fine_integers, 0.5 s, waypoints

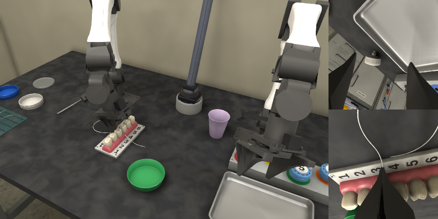R 275 -159 21, 1 33 -94, -100 3 0, 0. L 332 298 124, 49 4 -87, -57 77 -28, 75. Camera 796 300 590, -73 -37 -58, -46 89 1
27450,-15875,2140,-20030,20701,3353,0,33209,29780,12385,-9000,24824,-1839,7500

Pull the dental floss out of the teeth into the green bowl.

27253,-17839,3024,-19812,21062,3314,0,33209,29779,12384,-8999,24824,-1838,7500
